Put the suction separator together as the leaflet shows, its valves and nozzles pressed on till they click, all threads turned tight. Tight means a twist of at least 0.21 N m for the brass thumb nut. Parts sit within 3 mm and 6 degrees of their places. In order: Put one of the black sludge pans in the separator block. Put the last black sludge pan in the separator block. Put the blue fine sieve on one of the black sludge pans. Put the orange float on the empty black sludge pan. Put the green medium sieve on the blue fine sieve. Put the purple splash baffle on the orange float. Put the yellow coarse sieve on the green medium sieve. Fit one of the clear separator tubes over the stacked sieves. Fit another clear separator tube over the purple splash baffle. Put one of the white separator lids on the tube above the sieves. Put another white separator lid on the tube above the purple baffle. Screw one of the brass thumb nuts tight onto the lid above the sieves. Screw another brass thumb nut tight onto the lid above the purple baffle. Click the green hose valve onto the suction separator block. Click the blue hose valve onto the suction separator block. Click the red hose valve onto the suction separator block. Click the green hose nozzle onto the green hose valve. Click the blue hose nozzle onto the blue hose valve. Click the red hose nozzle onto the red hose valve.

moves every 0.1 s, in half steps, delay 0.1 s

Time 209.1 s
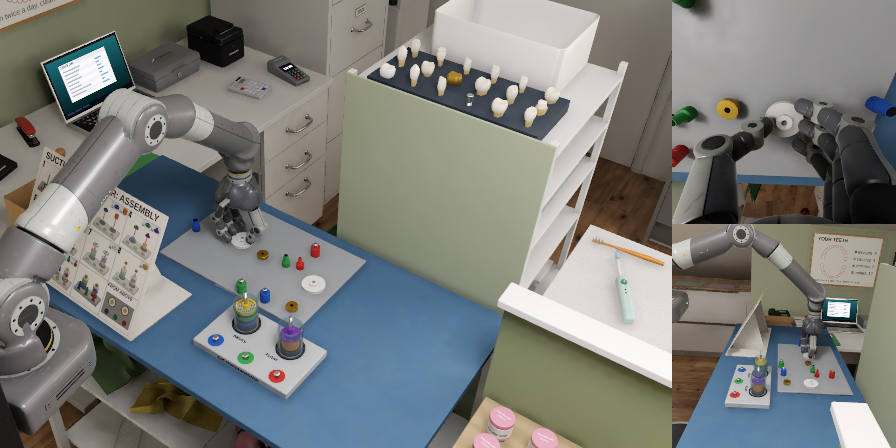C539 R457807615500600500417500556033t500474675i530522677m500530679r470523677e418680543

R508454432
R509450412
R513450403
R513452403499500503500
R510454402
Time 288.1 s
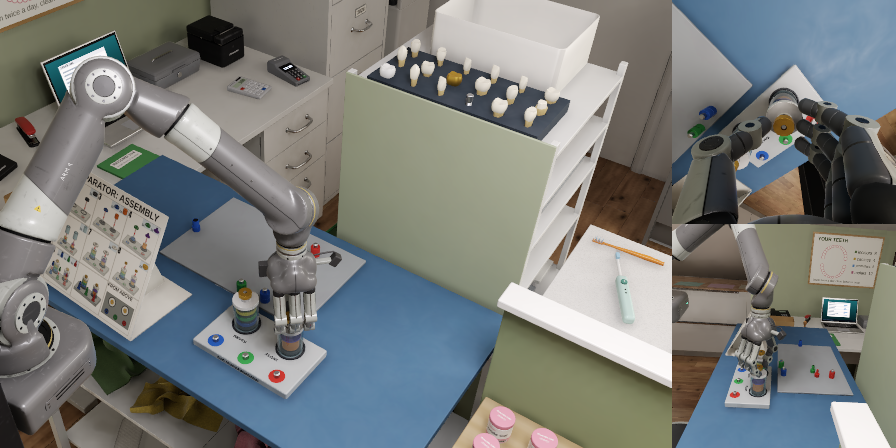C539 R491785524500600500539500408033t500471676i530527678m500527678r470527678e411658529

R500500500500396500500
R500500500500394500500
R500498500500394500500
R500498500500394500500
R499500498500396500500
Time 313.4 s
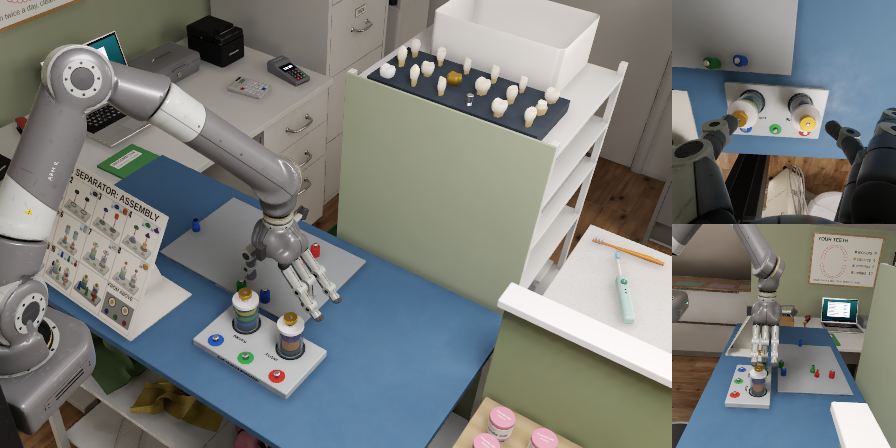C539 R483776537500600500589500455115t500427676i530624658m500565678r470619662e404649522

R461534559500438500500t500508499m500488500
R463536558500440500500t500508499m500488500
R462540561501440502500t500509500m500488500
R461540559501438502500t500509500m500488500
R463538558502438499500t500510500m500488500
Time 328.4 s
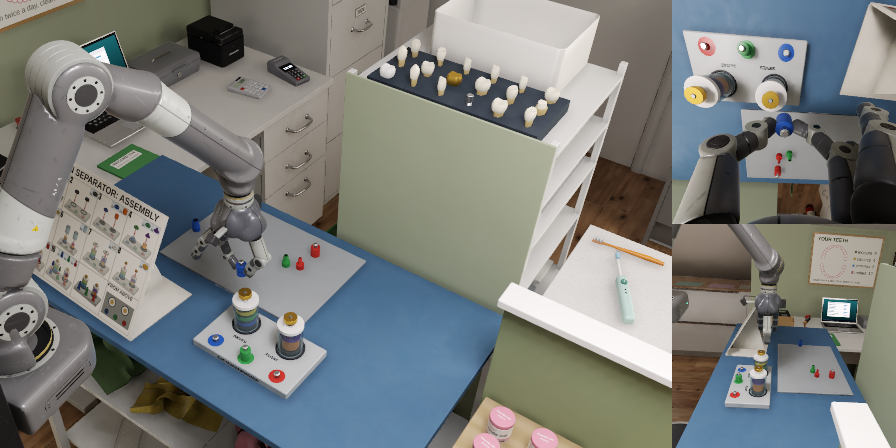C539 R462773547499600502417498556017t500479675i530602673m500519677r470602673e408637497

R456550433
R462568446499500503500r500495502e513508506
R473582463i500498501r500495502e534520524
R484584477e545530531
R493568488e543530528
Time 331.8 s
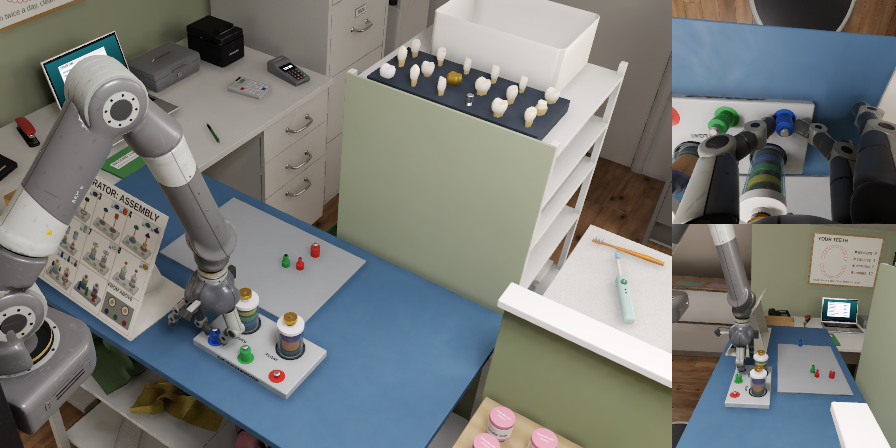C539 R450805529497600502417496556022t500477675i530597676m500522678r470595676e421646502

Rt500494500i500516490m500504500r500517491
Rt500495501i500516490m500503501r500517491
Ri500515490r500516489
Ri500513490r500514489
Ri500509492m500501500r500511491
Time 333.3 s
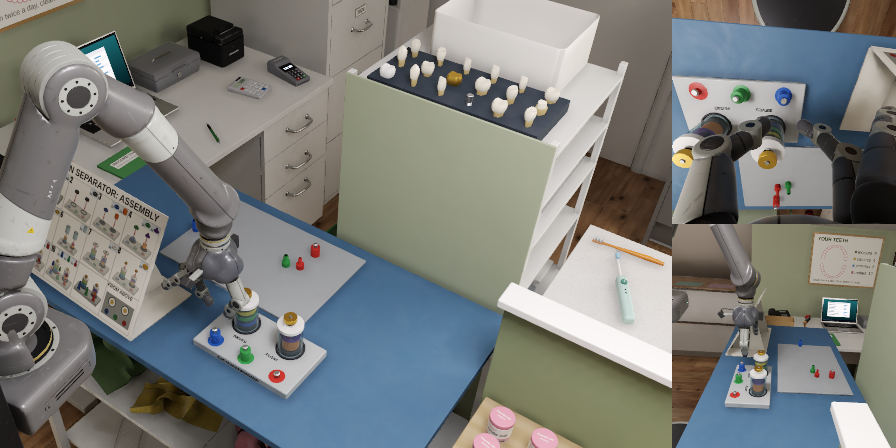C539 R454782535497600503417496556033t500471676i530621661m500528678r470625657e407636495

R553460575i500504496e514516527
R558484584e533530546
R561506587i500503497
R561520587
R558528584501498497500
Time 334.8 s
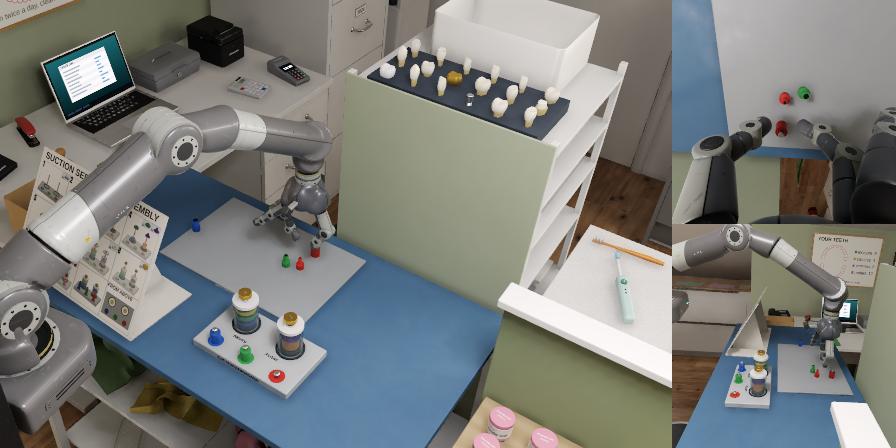C539 R500795601499600499416499555033t500471676i530623659m500528678r470625657e436691535

R529516539
R515510521
hold
R501498502
hold
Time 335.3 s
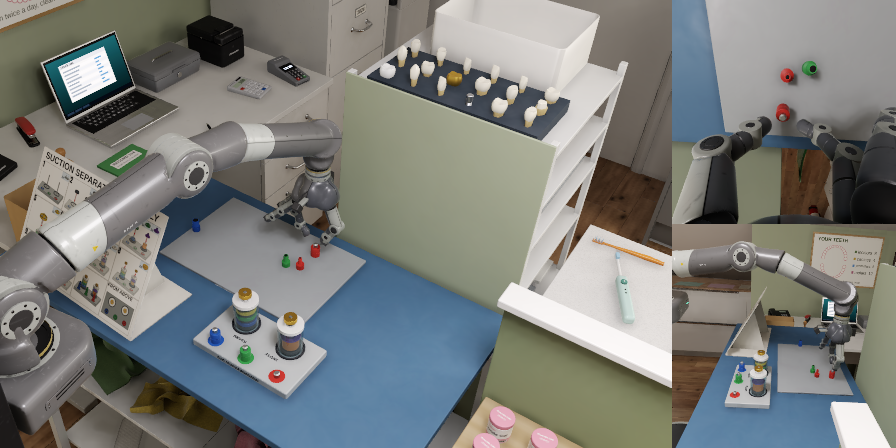C539 R503797606499600500416500555033t500471676i530623659m500528678r470625657e438702537

hold
hold
R502516499
R502534499
R502540499
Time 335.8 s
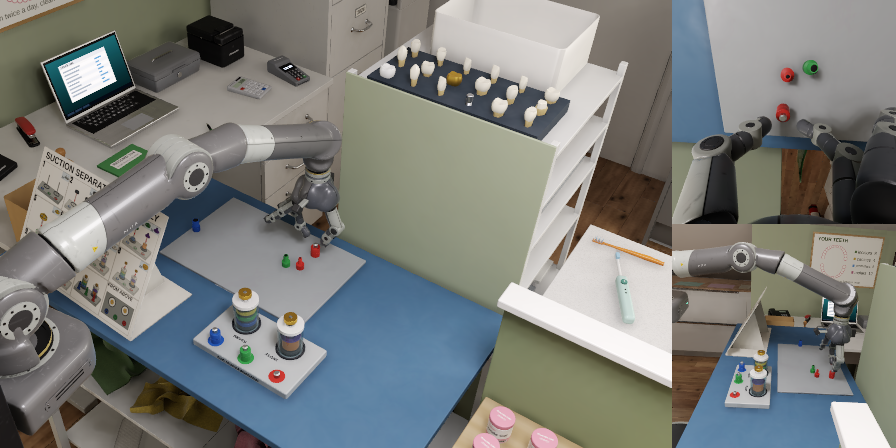C539 R504801606499600500416500555033t500471676i530623659m500528678r470625657e439704538

R500532500
R500528500
R501524502
R500516500
hold
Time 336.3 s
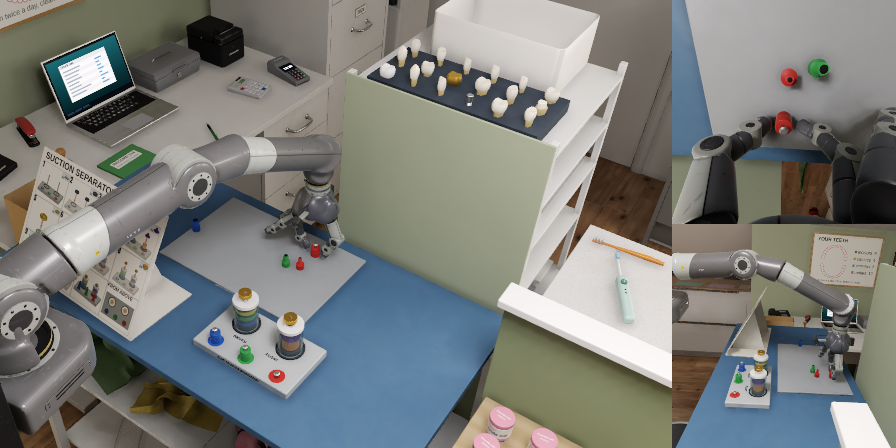C539 R504809606499600500416500555033t500471676i530623659m500528678r470625657e439709538

hold
R500500500
hold
hold
Rt500504500i500502498m500496500
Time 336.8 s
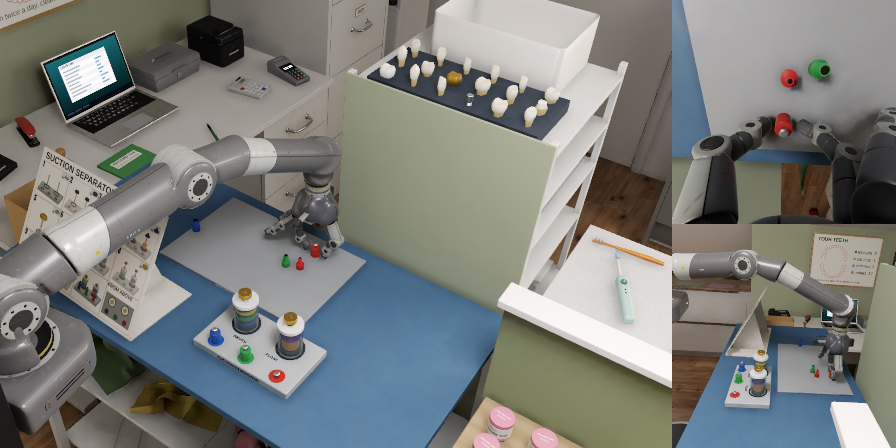C539 R504809606500600500416500555033t500471676i530623659m500528678r470625657e439709538

Rt500510500m500489500
Rt500507498i500501499m500490497r500498501
Rt500502500i500503497m500498500r500499500
Rt500505498i500502498m500492497r500499500
Rt500516495i500499500m500476491r500496504
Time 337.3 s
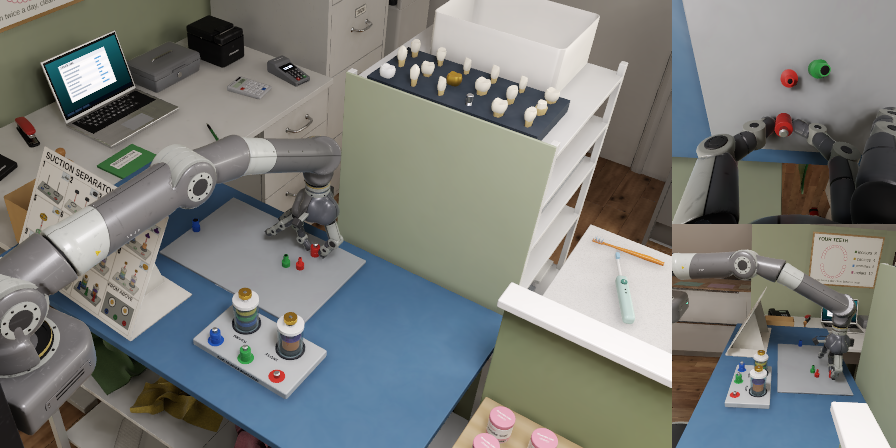C539 R504809606500600500416500555021t500476675i530621660m500521677r470623658e439709538

Rt500526489i500496503m500462481r500495504
Rt500528487i500494505m500460478r500492506
R499496498i500495504m500460478r500492506
R496480486i500496503r500492506
R495462468i500496502r500492505
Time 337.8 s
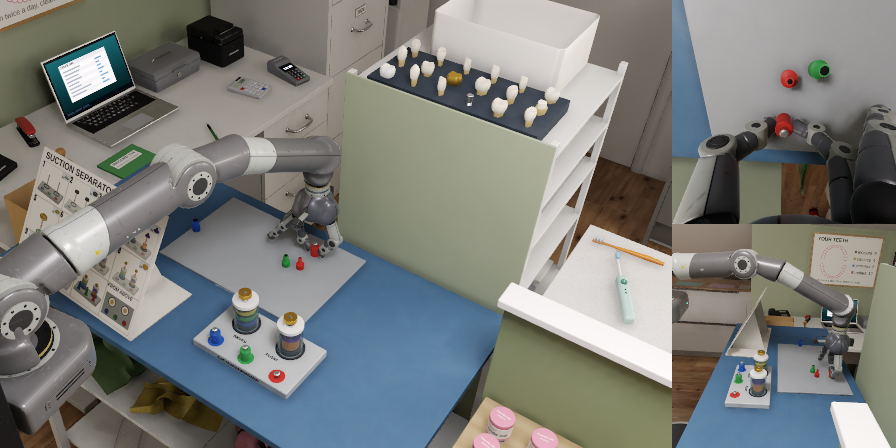C539 R504808606500600500416500555017t500479675i530612667m500519677r470615665e439708538

R489452441i500497502r500492505
R484450421i500498501r500492505e486386462
R484452409i500495503r500492505e482390452
R484456404501502502500i500495503r500492505e485404448
R483458403i500495503r500492504e485414446
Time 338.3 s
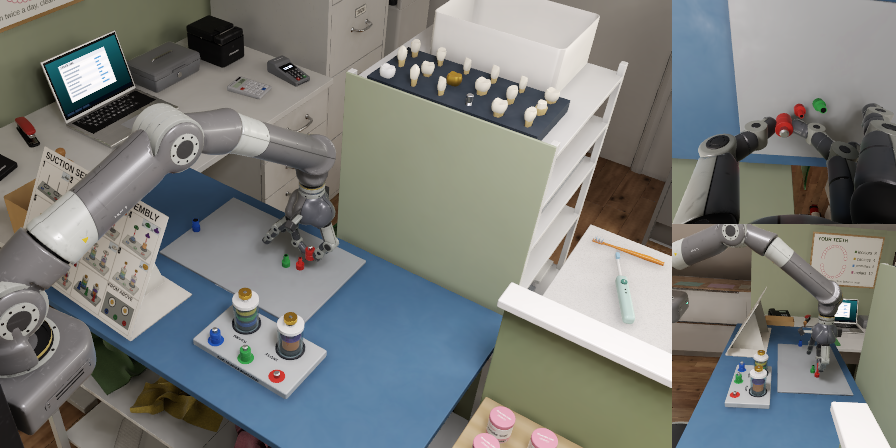C539 R500796587500600501416500555017t500479675i530606671m500519677r470602673e437682529

R483460400
R481462401
R481464401498500504500i500498501r500498501
R483462403
R483462400499502503500
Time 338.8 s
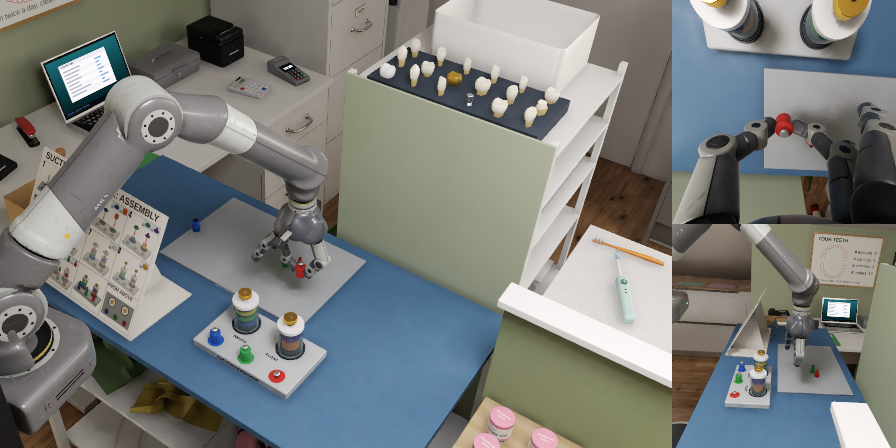C539 R495785560499600502417498555017t500479675i530602673m500519677r470596676e432660513

R482462401i500498501
R481464401
R483468403499500503500
R483474400
R484488397
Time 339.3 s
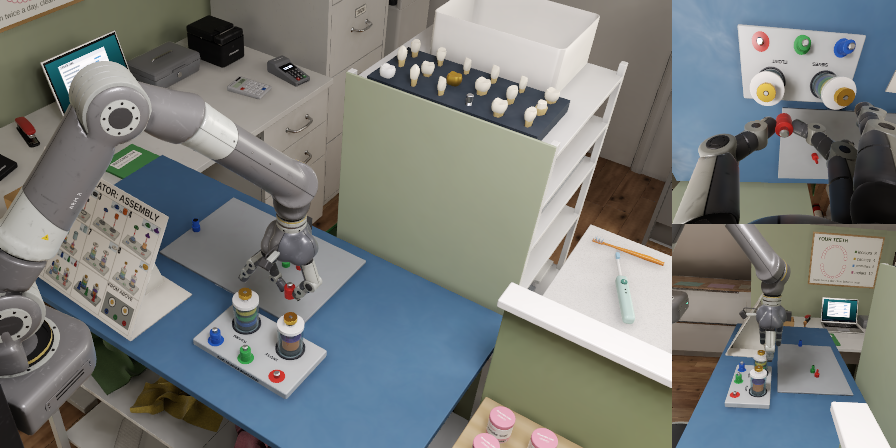C539 R490775529499600503417497556017t500479675i530600674m500519677r470595676e422643493

R482506398499502503500
R484534409
R488560423499500503500
R491582447
R493590466
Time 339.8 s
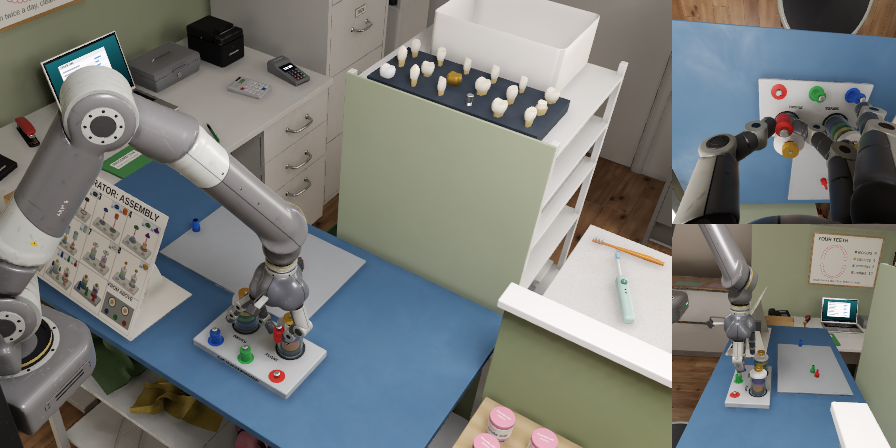C539 R486787507497600503418496556017t500479675i530600674m500519677r470595676e426643485

R497578483e544534515
R499556494
R498532501
R500516500
R500506500
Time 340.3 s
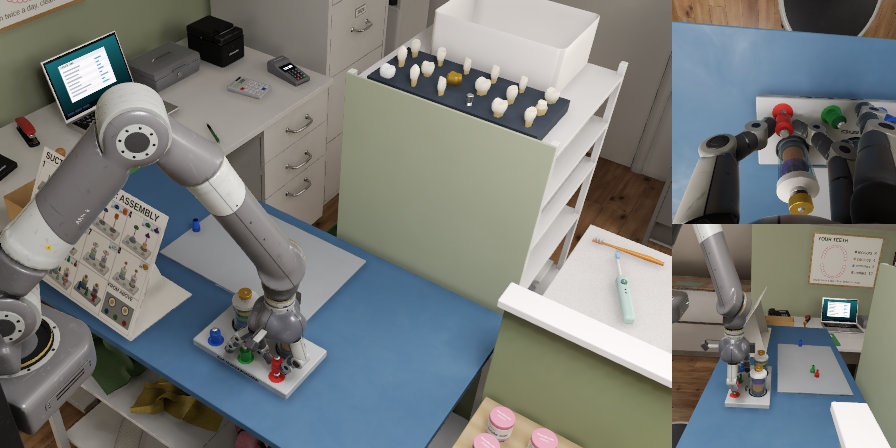C539 R485800505497600502418496556017t500479675i530600674m500519677r470595676e434650488

R500502500
hold
hold
R499508498499500498500
R499516498
R499520498499500498500
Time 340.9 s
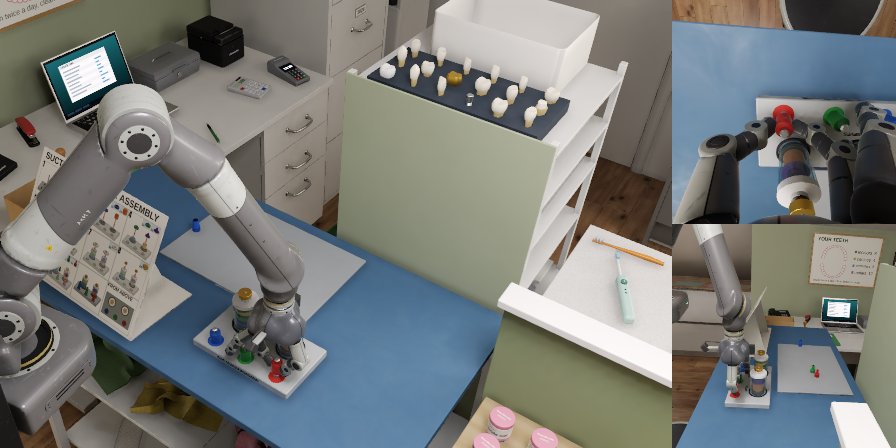C539 R485802505497600502418497556017t500479675i530600674m500519677r470595676e434650488

R502520499
R500522500
R500528500
R499524498
hold
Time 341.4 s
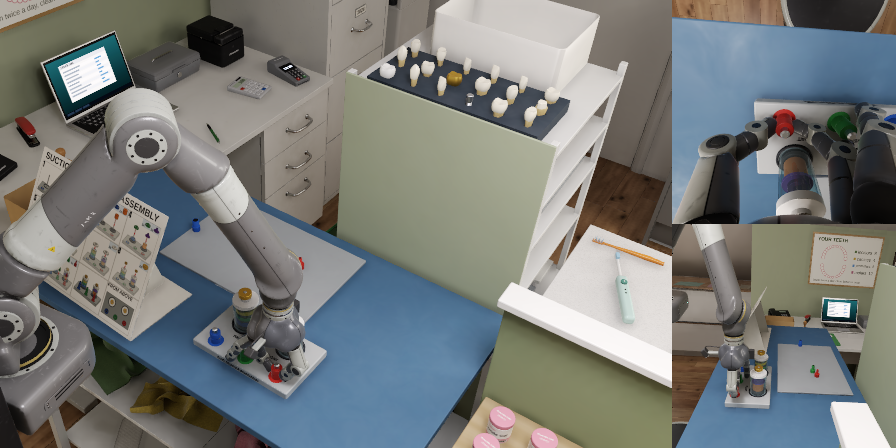C539 R485806504498600502417498556016t500480674i530600674m500520677r470595676e437653489

R500506500
R500496500
R500496500
R500496500
hold
hold
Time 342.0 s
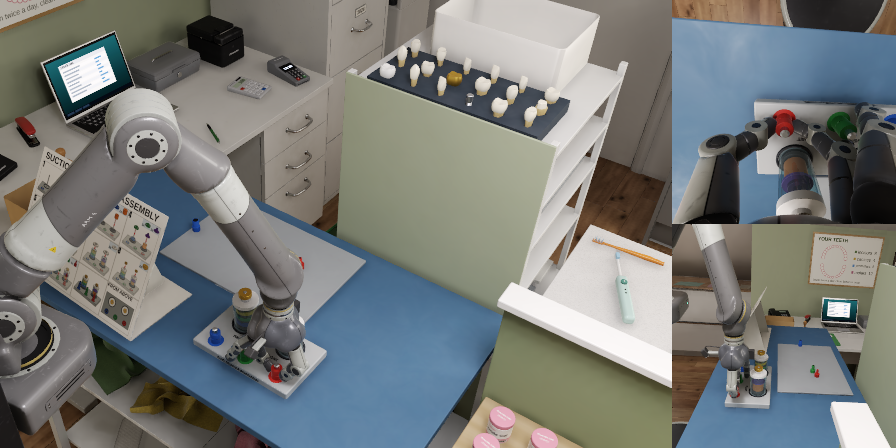C539 R485806504498600502418497556017t500479674i530600674m500519677r470595676e437652489

Rt500514495m500478491
Rt500499500m500499500
Rt500499500m500501500
Rt500498500m500502500
Rt500497499m500503499
hold
Rt500497500
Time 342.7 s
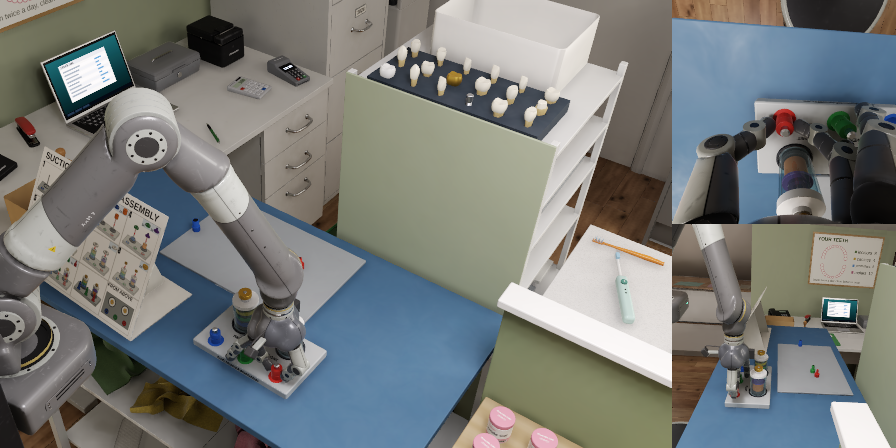C539 R485805504498600502417497556023t500477675i530600674m500523678r470595676e436652489

Ri500509495m500502501r500511494
Rt500497501i500514491m500502501r500519490
Rt500497501i500514491m500502501r500520488
Ri500512492r500516489
Ri500511491m500501500r500506495
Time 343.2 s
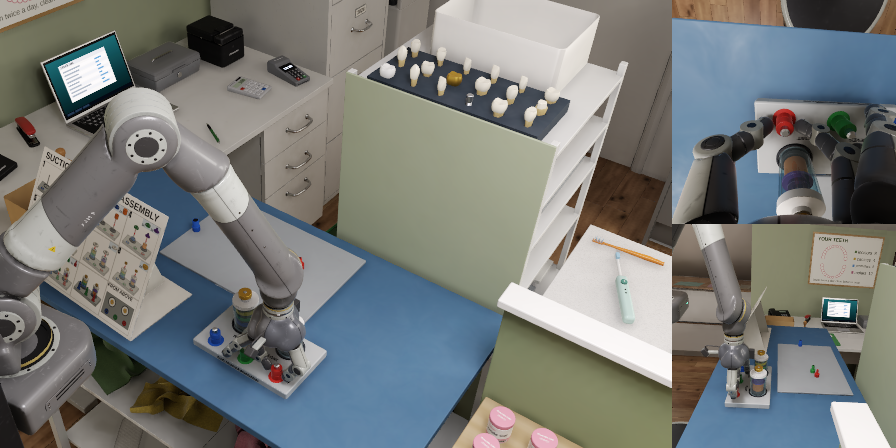C539 R485805504498600502417497556030t500473675i530614666m500526678r470614666e436652489

R500486500i500508493m500501500r500506495
R499460503r500505495
R498432508500502500500
R499412517498504501500t500499500i500505496r500504497
R499406533498506501500r500506495
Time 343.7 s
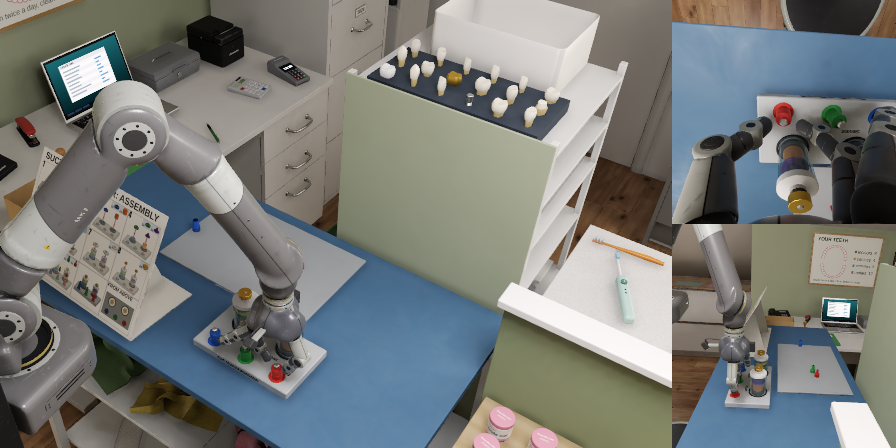C539 R485794506498600502418498557032t500472675i530620661m500527678r470616665e428645487

R500410554498508501500i500505496r500505496
R501428574498512501500r500505496
R503450592500514500500i500501499r500505496
R503474604500516500500i500501499r500505496
R500494608498518501500
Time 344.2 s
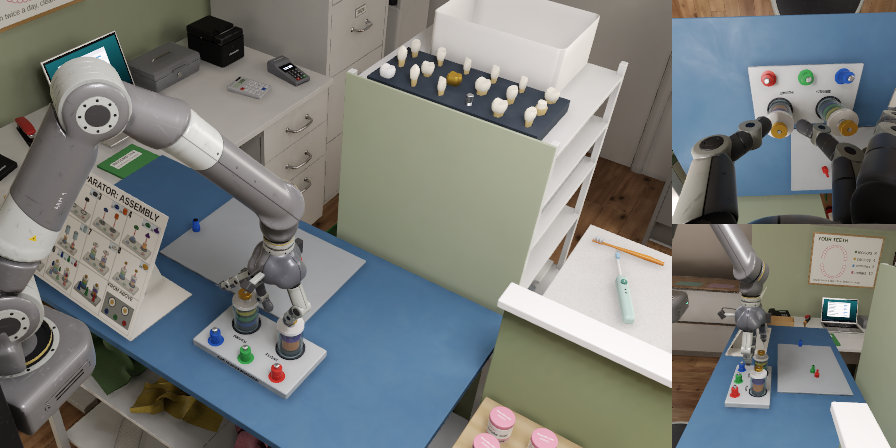C539 R485775524499600501424498566032t500471676i530623658m500527678r470622659e419641493

R500510608498516501500e508528563
R500518608500516500500r500502498
R500522608501516497500
R501522605501516497500
R499524606502516499500
